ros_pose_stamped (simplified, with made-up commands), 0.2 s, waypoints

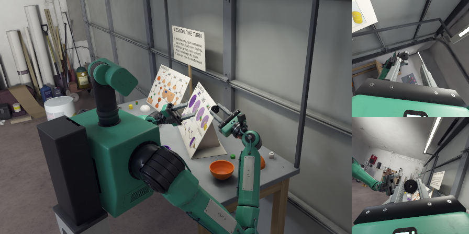R 507 -99 326, 7 93 37, 85 -24 46, 34. L 476 33 300, 32 -86 39, -49 20 85, 54. Base. Camera -428 -896 871, 60 68 -42, 73 -68 -7
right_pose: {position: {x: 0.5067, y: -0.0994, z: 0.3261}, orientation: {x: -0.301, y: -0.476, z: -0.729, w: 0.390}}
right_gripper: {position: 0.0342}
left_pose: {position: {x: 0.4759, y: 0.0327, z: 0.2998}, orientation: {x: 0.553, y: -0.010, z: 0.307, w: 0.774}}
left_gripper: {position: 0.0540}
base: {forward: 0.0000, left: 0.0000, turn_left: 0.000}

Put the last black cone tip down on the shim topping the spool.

right_pose: {position: {x: 0.5265, y: -0.1136, z: 0.3087}, orientation: {x: -0.376, y: -0.488, z: -0.693, w: 0.374}}
right_gripper: {position: 0.0257}
left_pose: {position: {x: 0.4719, y: 0.0153, z: 0.2834}, orientation: {x: 0.594, y: -0.072, z: 0.323, w: 0.734}}
left_gripper: {position: 0.0260}
base: {forward: -0.0001, left: -0.0001, turn_left: 0.000}
